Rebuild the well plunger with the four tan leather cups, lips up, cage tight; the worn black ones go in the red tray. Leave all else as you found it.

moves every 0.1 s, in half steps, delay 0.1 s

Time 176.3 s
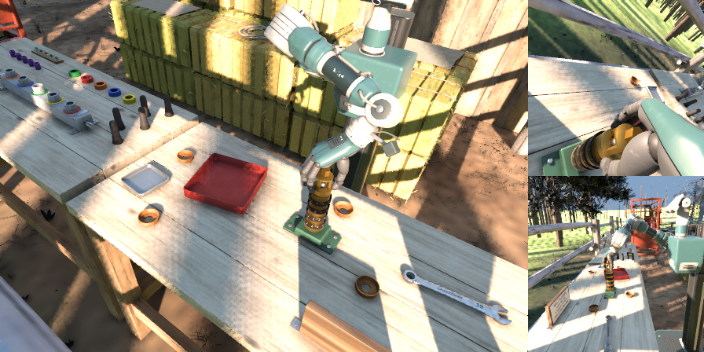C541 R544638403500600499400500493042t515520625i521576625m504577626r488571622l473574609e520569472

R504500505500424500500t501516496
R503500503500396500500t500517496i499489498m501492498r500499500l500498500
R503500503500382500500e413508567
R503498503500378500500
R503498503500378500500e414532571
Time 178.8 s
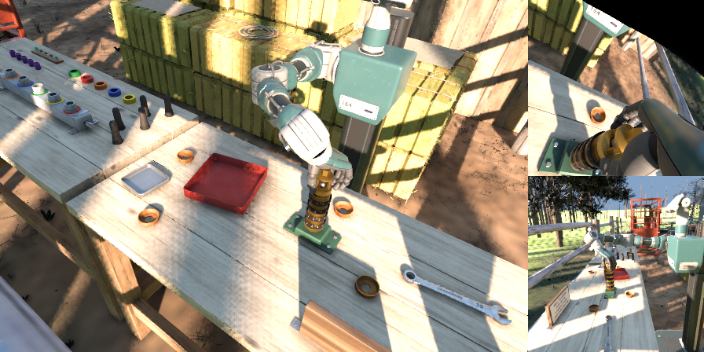C541 R543637404500600500579500561040t515520625i521574625m504575626r488569622l472571609e510602464

R506502500500506500500t499506499i500497500m500498500
R506502500500524500500t500499500i500501500m500501500
R507502502500548500500t500499500r500501500l500501500
R504500501500580500500t500499500i500502500m500502500r500503500l500503500e433508549
R503500503500604500500t501499500i500502500m500503500r500504500l500504500
R503496503500618500500t501498500i500504500m500504500r500504500l500505500e413496586
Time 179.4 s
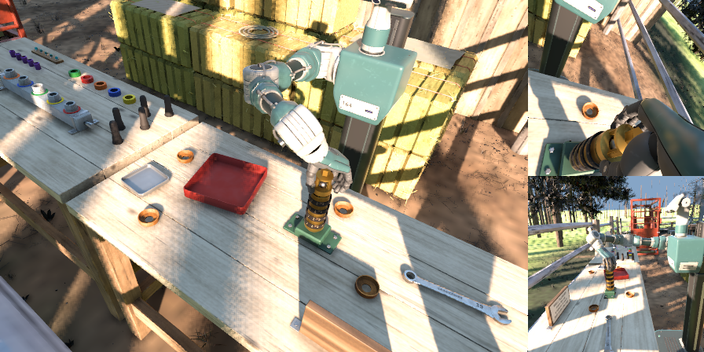C541 R544638404499600500594501535045t515517625i522576626m504577626r488570622l472572609e503603470

R505498503499622498500t501497500m500502500r500503500l500503500
R506496500498616499500t500498500i499501500r500506500l500506500e442464582
R506498500498610499500m500499500e462438573
R506496498498602499500
R506498498499596498500e498420540
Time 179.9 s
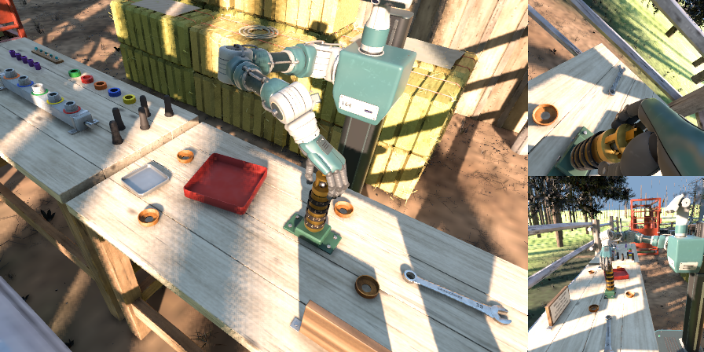C541 R544638405499600500581501441050t516514625i521579626m504580626r488578622l472580609e486596489

R506498498499592498500t499501500
R504498499499590498500
R506498498499590498500
R504500499500594500500
R504500499500606500500
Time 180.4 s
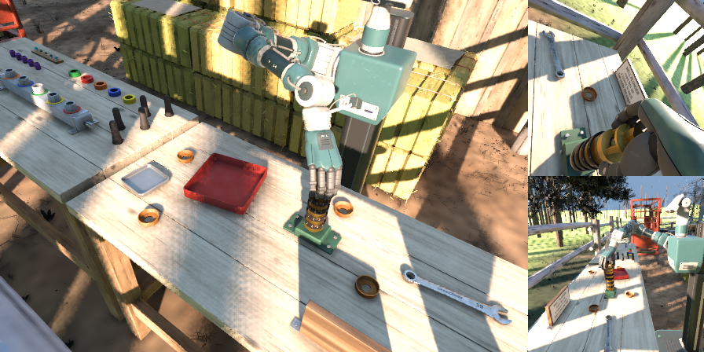C541 R544638404500600500515500401049t515515625i521579626m504579626r488579622l472581609e490577495

R504498499500616500500
R503498497500622500500
R503498497500624500500t500505500i500495500m500495500r500495500l500496500e595472429
R502500499502624499500t500506500m500494500
R502500501502614499500i500495500m500494500r500495500l500496500
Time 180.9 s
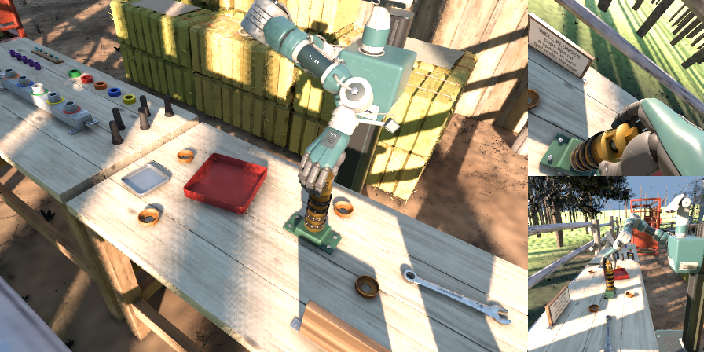C541 R544638404500600499427500431047t515516625i521578626m504578626r488578622l472580609e508566482

R503502503502592499500t500502499i500499500m500498499r500494500l500494500e551532443
R503500503502556499500t502509498i500495499m500497498e519540462
R503500503502504499500t502516497i500492498m500495498
R504500505502454499500t502517496i499490498m500493498e459514517
R504498505500412500500t501516497
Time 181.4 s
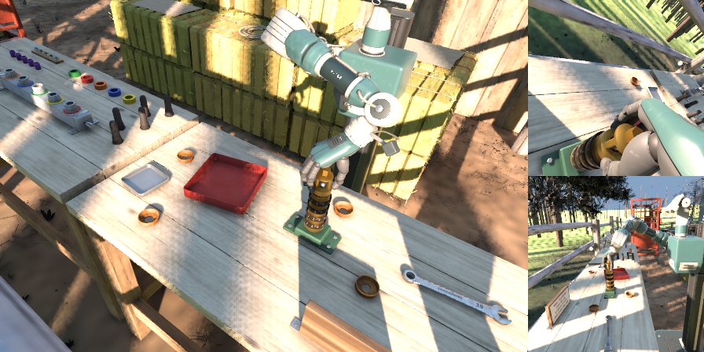C541 R544638403500600500401500486041t515520624i521575625m504576625r488570622l472572609e518571472

R503500503500388500500
R503498503500378500500t499515497
R502498501500378500500e411532570
R502500501500382500500
R502500501498386501500
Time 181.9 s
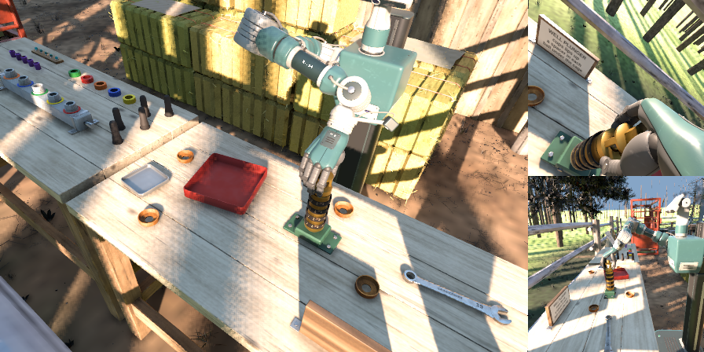C541 R544638404500600501449501414040t517521624i521576625m503576625r488569622l472572609e498575485

R502500501498394501500e442554545
R501500502498400501500
R502500501500404500500t498516497
R500500500499406498500
R500500500499406498500
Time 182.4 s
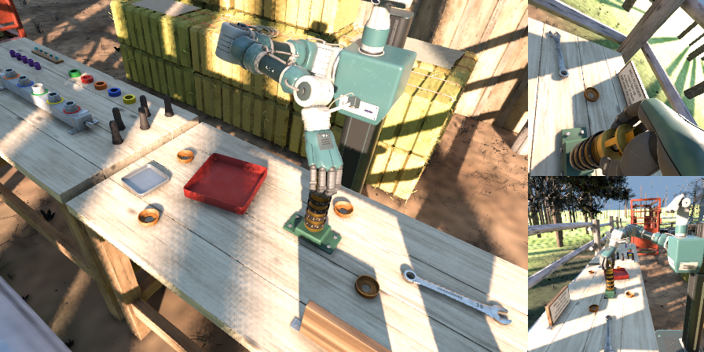C541 R544638405499600500535501406040t516521624i521575625m503576625r488569622l472572609e486587494

R500500500500402500500
R502500499501396502500
R502502499500390500500
R502502499500384500500
R502502499500378500500e578514412
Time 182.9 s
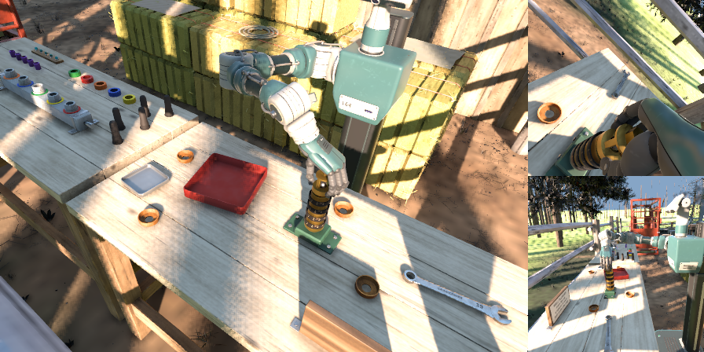C541 R544637405499600500594501465040t515520624i521575625m504575625r488569622l472572609e488603484

R502500499501378502500
R504500499502394501500
R504500501502416501500e579484441
R506500500502448499500t497516496m501494499
hold
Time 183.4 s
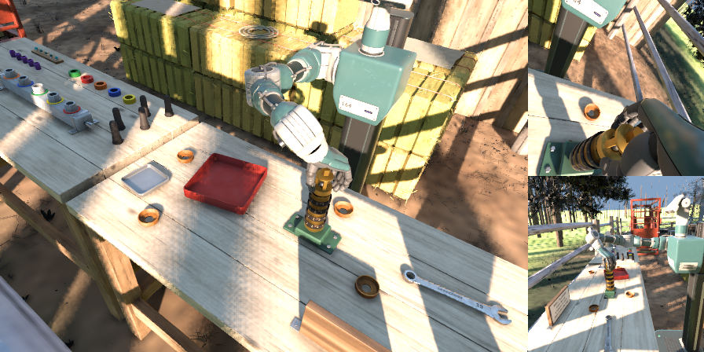C541 R543637404500600500585500553040t516520624i521575625m504575625r488569622l472572609e508604466

R507500502501494502500
hold
hold
R506500500t499511498i500494499m500497499
R506502500501506502500t500503500i500499500m500499500
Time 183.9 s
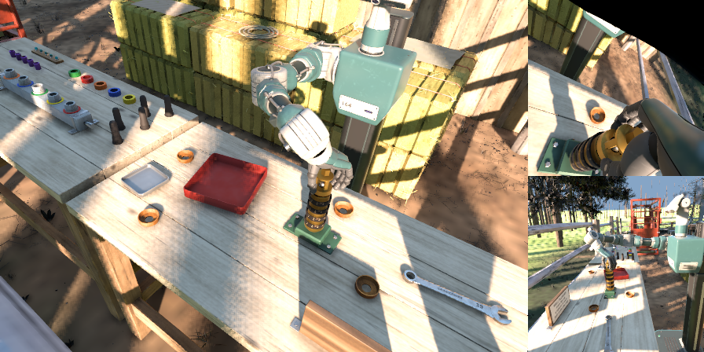C541 R543637404500600500579500561040t515519624i521574625m504575625r488569622l472572609e510602464

R506502500501524502500t500499500i500501500m500501500r500501500l500501500
R504502501501548502500t500499500i500502500m500502500r500502500l500502500e460502528
R503500503501580502500t500499500i500502500m500503500r500503500l500503500
R503498503500604500500t500499500i500502500m500503500r500503500l500503500e414502573
R503498503500618500500t500499500l500503500
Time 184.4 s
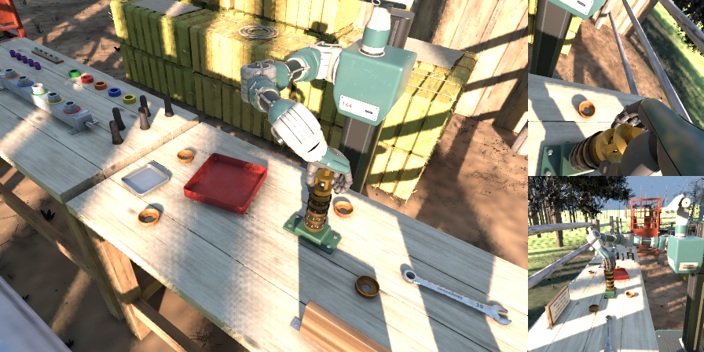C541 R544638404499600500596501526047t515516624i521577625m504578625r488572622l472575609e503603470

R503498503500620500500e426482585
R504498501499620498500t500499500r500504500l500504500
R506498500498616499500r500506500l500505500e460440573
R506500500498606499500i500501500
R506498498498598501500e501410541
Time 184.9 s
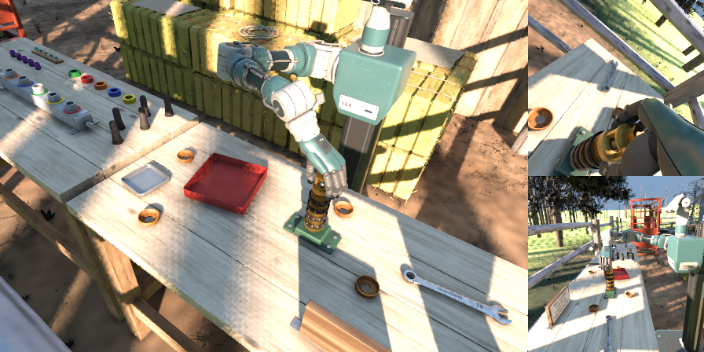C541 R544638405500600501574501433049t515515624i521578625m504579626r488578622l472581609e486597489

R506498498500592500500
R504496499500590500500
R504498499499588498500
R504500499500594500500
R504500499500604500500
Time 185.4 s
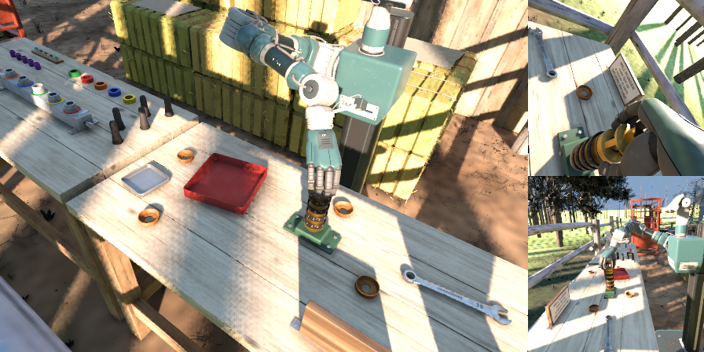C541 R544638404500600500506500400049t515515624i521579625m504579626r488579622l472581609e490577494

R506500498500614500500
R503498497500618500500
R501500498500620500500t500506500i500495500m500495500r500495500l500496500
R502500499500622500500e593488429
R502500501502612499500i500495500m500495500r500495500l500496500
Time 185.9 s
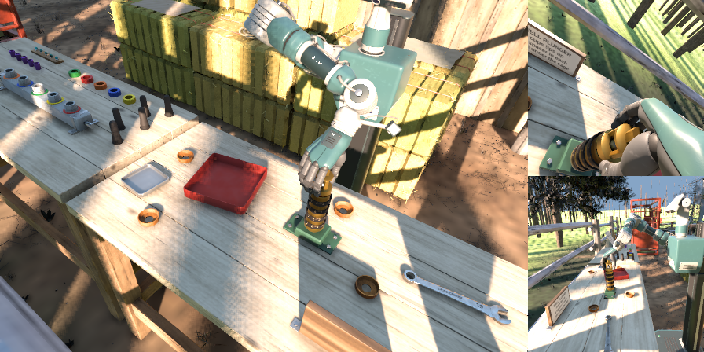C541 R544638404500600499421500439044t515517624i521576625m504577626r488577622l472579609e507567482

R505498503502590501500i500499500m500499500r500495500l500494500e558520447
R503500503502550499500t502509499i499495500m500497499e522532465
R503502503502498499500t502516497i499492499m500495498
R503500503502448499500t502516497i499490498m500493498
R504500505500410500500t501517497i500489498m500492499r500499500l501499500
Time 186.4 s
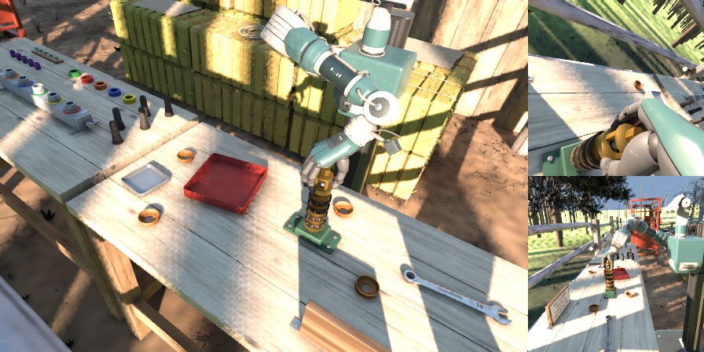C541 R544638403500600500402500478040t516520624i521576626m504576625r488571622l472573609e518569472

R503500503500388500500r500498500l501498500e417504562
R503500503500380500500t499516496m501493498
R503500503500380500500l500499500e411532568
R503500503500382500500
R502500501498386501500e428552555
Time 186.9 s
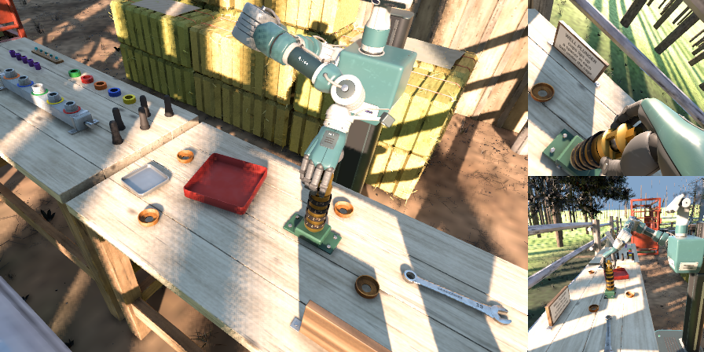C541 R544638404500600501461501408040t516520624i522575626m504576625r488569622l473571609e499572486

R502500501498394501500
R501500502499402498500
R501500502499406498500e469562508
R500500500500410500500
R502500499498410501500
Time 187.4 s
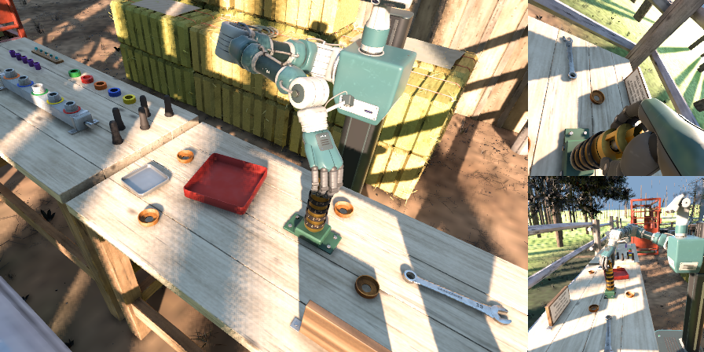C541 R544638405500600500545500411040t516520624i522575625m504575625r488569622l473571609e486586494

R502500499500402500500e505566464
R500500500500394500500
R502500499501386502500
R502500499500382500500
R502500499500378500500e579516410
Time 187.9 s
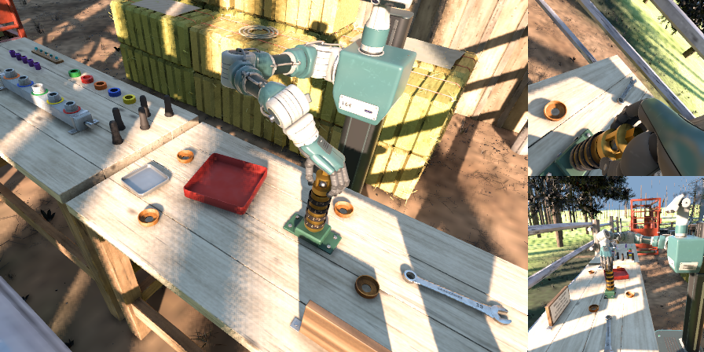C541 R544637405500600500597500477040t516520624i522574625m504575625r488569622l473571609e489600484

R502500499500380500500t498517497m500494499
R504500501501396502500
R504500501502420501500
R504500501502452501500
hold
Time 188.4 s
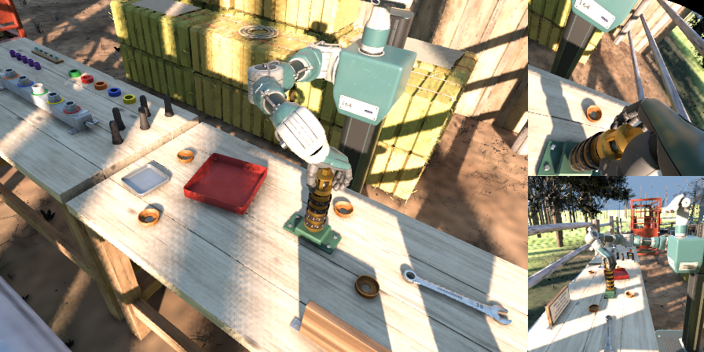C541 R543637404501600500582499558040t516519624i522574625m504575625r488569622l473571609e508602466

hold
hold
Rt499511498i499494499m500496499
R506500500501506502500t500502500i500499500m500499500
R506500500501524502500t500499500i500501500m500501500r500501500l500501500e481498515
R504500501501550502500t500499500i500502500m500502500r500502500l500502500
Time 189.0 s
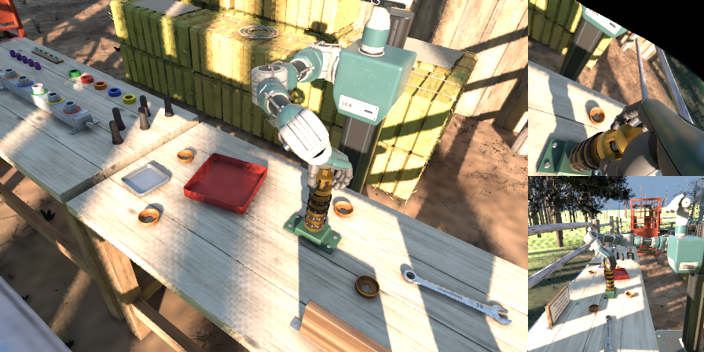C541 R543637404501600500580499560041t516518624i522574626m504575626r488569622l473571609e510602464

R503500503501584502500t500499500i500502500m500503500r500503500l500503500
R503500503501610502500t500499500i500502500m500503500r500503500l500503500e410500580
R503498503500626500500t500498500i500503500r500503500l500503500
R503498503500628500500i500502500
R504498501498620499500r500507500l500507500e445456581
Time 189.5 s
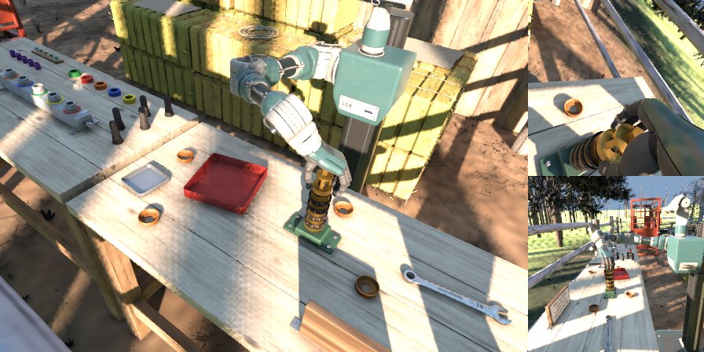C541 R544638404499600501600501492048t516515625i522578626m504579626r488572622l472574609e493601479

R506498498498610501500
R506498498498600501500i499500500e489418551
R506498498498594501500
R506498498498590499500
R506498500499590498500t499501500e535418507
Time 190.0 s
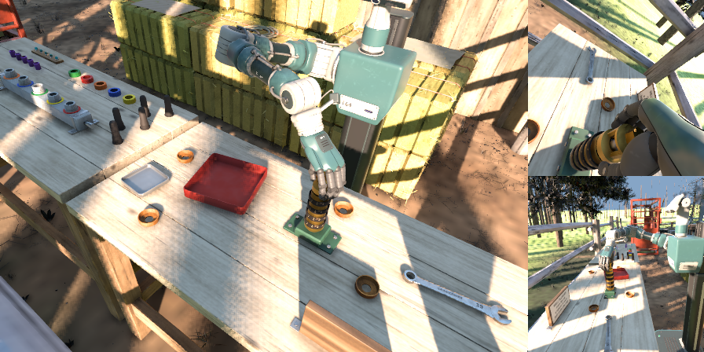C541 R544637404499600500553501415050t516514625i521579626m504579626r488579622l472581610e486585494

R506500498499590498500
R504498499500592500500
R504500499500602500500e569438463
R504500499500614500500
R503500497500622500500e599456436
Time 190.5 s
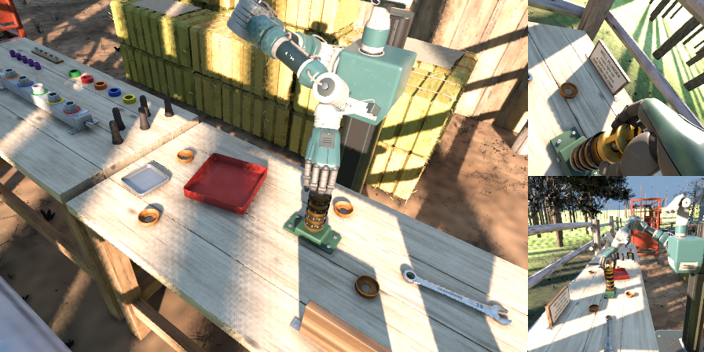C541 R544638404500600500478500403049t515515625i521579626m504579626r488579622l472581609e498567492

R503500497502626499500
R502498499502628499500
R502500501502630499500t500501500i500499500m500498500r500499500e567542420
R502500501500630500500t500505500i500495500m500494500r500495500l500495500e533592414
R501504502501628498500t500505500l500491500e514624415
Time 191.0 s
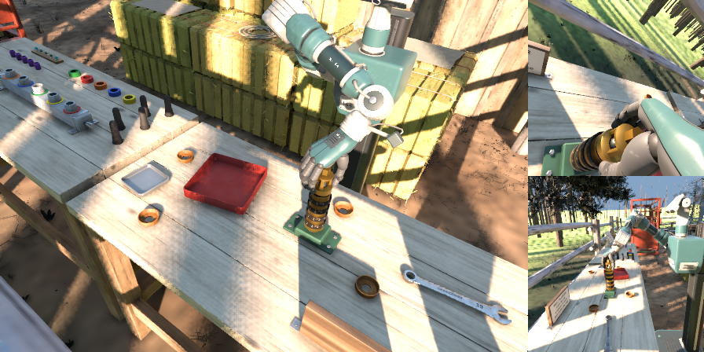C541 R544637403500600499404499473048t515515625i521579626m504578626r488579622l472581609e520564475

R499504504503612497500t500505500i500499500m500499500r500495500l500496500
R504504507504586499500t501502500i500498500m500498499r500494500l500496500e542534464
R506500507502538499500t502511498i500494499m500497499e528500488
R503500503502486499500t502519496i500489498m500494498e493502504
R503500503501436498500t502523494i499486497m501492498e457510516
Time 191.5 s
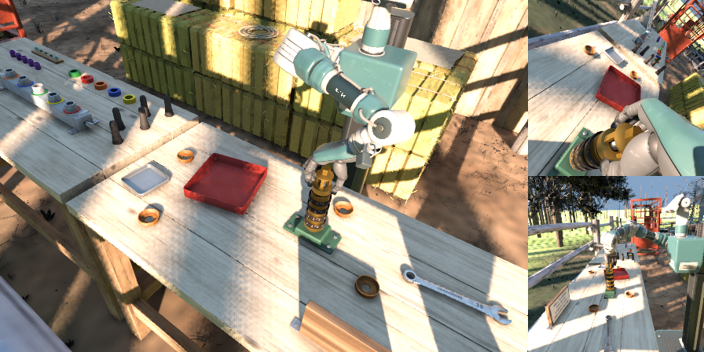C541 R544637404499600499414499551042t515519625i521576626m504576626r488570622l472573610e526579463

R502500501500404500500t500522494
R502498501498386501500i499485497m501491498r500499500l500498500e436472548
R502498501500382500500
R502498501500382500500
R502498501500384500500
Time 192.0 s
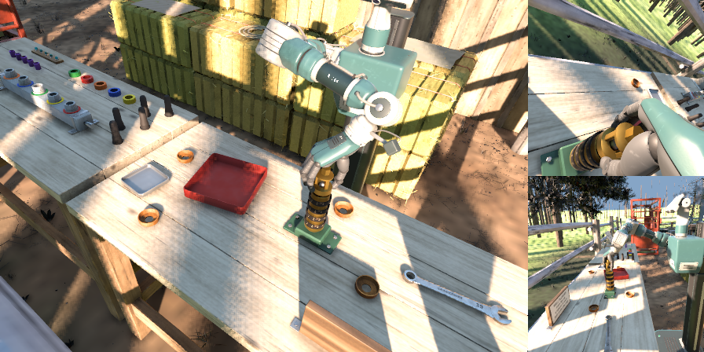C541 R544638404499600500403499476040t516521624i521576625m504576625r488569622l472571610e513576471

R502498501500382500500t500518496i500488498m500493498
R502498501500382500500t499515497i500490498m500494499
R502498501500384500500t499517496i500489498e425540566
R502498501500388500500t500520496i499488498m501493499
R502498501500392500500t500523494i499487497m501492498
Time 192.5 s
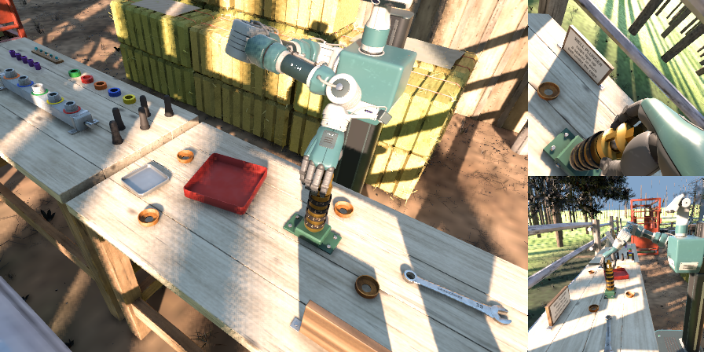C541 R544637404499600500469500405040t516520624i521575625m503575626r488569622l472571610e492582487

R502498501499398498500
R502500501499404498500
R502498501500404500500
R502498501501402502500t500520495i500488498m501493498e502592468
R501500502501396502500t501522495i500487498m501492498
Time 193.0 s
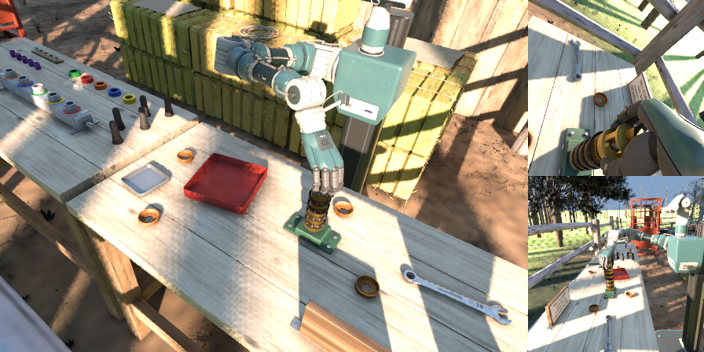C541 R544637405500600500552500415040t515520624i521575625m504576626r488569622l472570610e484596493

R501502502502390499500
R502500501500398500500
R504500501500418500500m500491498
R502500501500450500500
R502500501500478500500
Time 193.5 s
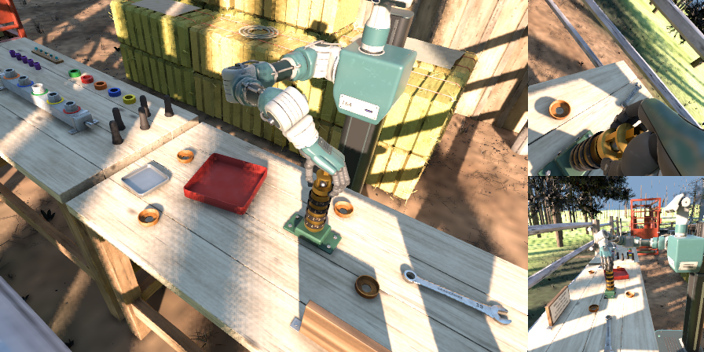C541 R544637405500600500598500482040t514520624i522575625m504576626r488569622l472570610e491609480

hold
Rt502518496i499489498m500493498
R504500501t502516497i499491498m500494498
hold
hold
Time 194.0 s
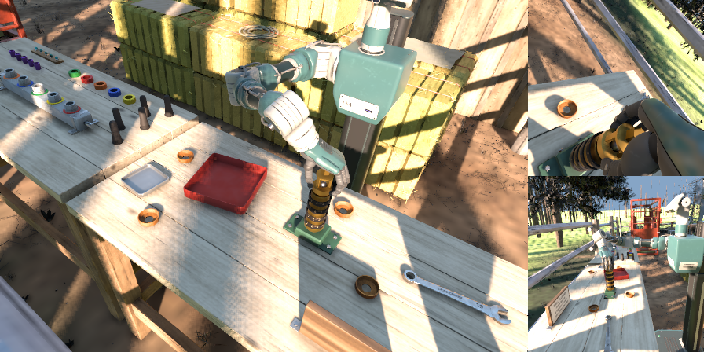C541 R544637405501600500600499491040t514520624i522575625m504576626r488569622l472570610e493610478

R504500501
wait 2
R506498500
R506490500
R506472500t502518496i499490498
R504448501t502520495i499489498m501493499
R496434495500504500500t502523495i499488498
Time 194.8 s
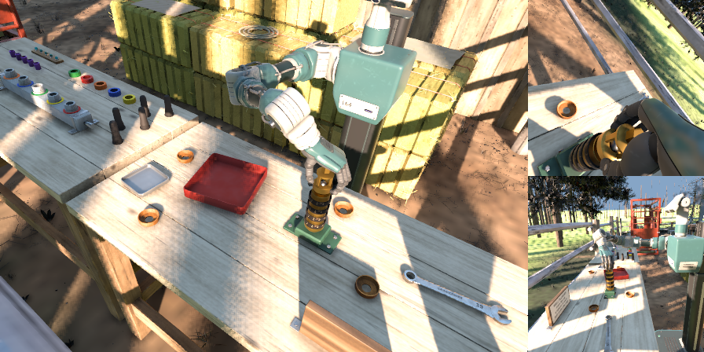C541 R544634405500600500600500491040t515520624i521575625m504575625r488569622l472570610e494609478

R485436483501512502500t502523494m501492498
R465470464500518500500i499486497
R451514449500524500500
R443568443500534500500e501526498
R446602446501542502500e493540504
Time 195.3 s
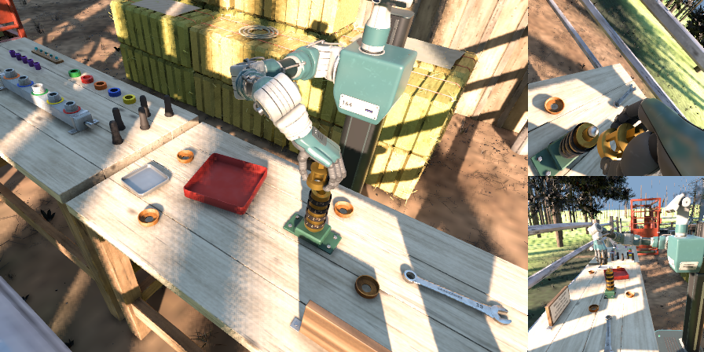C541 R537628397500600501597500478040t515521624i521575625m504576626r488569622l472570610e497604475

R452626455499548502500e483556513
R463632464498548501500e482564517
R475638476498546501500e482570524
R483636482498542501500e487568522
R491622490498532501500e494558514
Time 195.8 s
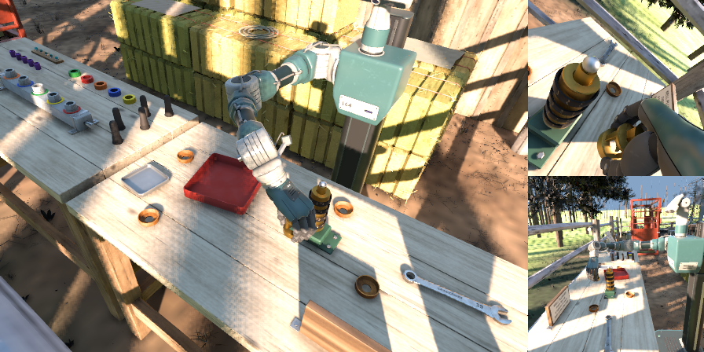C541 R526660387500600501582500442040t515521624i521575625m504576626r488569622l472570610e493617478

R497596497498522501500
R502564499
R502542501
R504518501
R504506501
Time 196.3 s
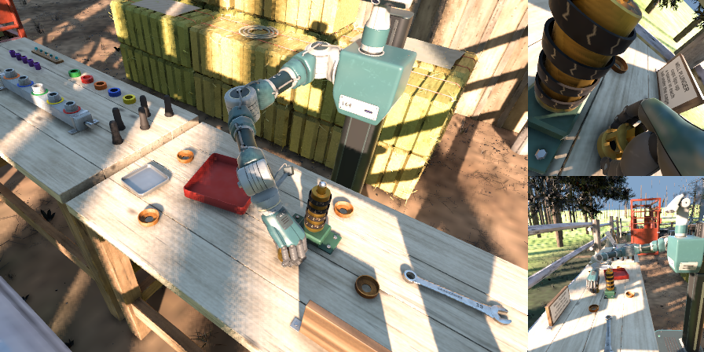C541 R525679385500600500573500432040t515521624i521575625m504576626r488569622l472570610e492627481

hold
hold
R502502501501502502500t500512498i500493499m500496499
Rt500501500i500500501m500499500
R502500501502502499500t500499500i500501500m500501500r500501500l500501500
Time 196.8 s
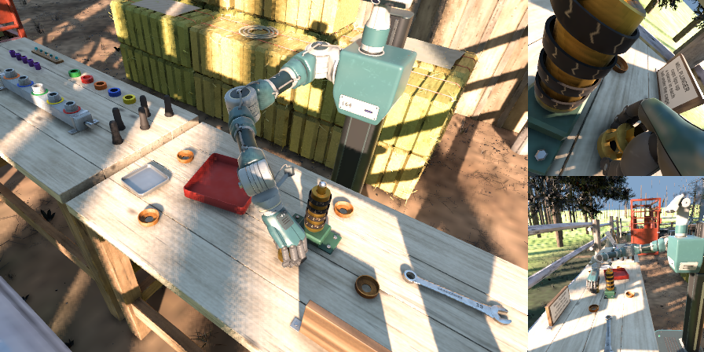C541 R526679385500600499573500431041t515520624i521575625m504576626r488569622l472570610e492628481

R502500501502502499500t500499500i500501500m500502500r500502500l500502500
Rt500499500i500502500m500502500r500503500l500503500
R502496501t500498500i500503500m500503500r500504500l500504500
R502478501t500491500i500509500m500509500r500512500l501510500
R502454501t500492500m500506500r500512500l500512500
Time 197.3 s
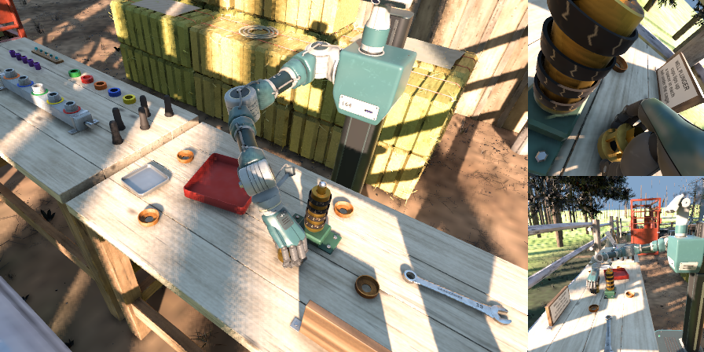C541 R526679386500600500572500431047t515517624i522579626m504579626r488573622l472575610e492627481

R502426501t500495500i499503500m500503500
R502416501m500499500e496458499
R504422499i500499500e498456499
R504442501
R504470501500500500500
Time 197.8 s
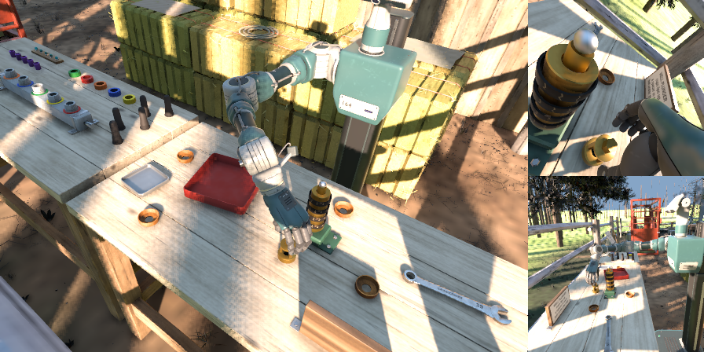C541 R525662386500600500572500431059t515510624i521584626m504584626r488584622l472586610e491619481

R502488501
hold
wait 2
Ri500501500m500499499
Rt500495501i498506501m500488496r500494498l501499500
Rt500487500i496514500m501470480r500476489l503482499
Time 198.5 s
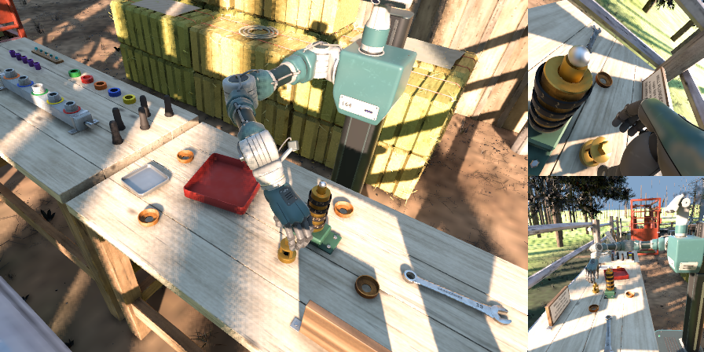C541 R525660386500600500572500431059t515510625i521584626m504582625r488583622l472585610e491617481

Rt500482499i495518498m502465463r502459467l505463486
Rt500484498i496514497m502476460r503466453l506457461
Rr502485462l503475455
Rt500496499r501498479l501493469
Rm500499494r500500493l500500490
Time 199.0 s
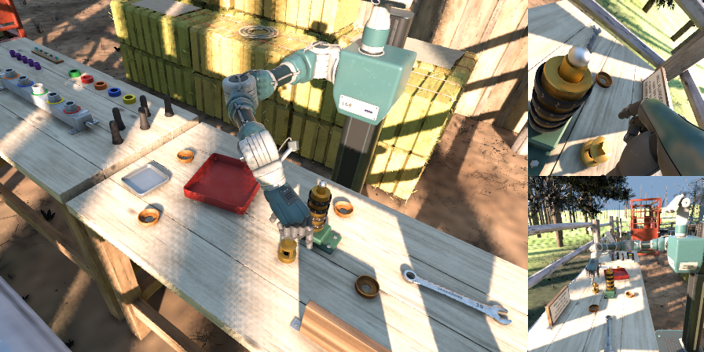C541 R525660386500600500572500431071t515488623i515605624m506544579r490540571l478538567e491617481

Rm500500496l501500498
Rr500500498l501500498
hold
hold
Rl500501499
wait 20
R504476501503508497500t500502501i500495502
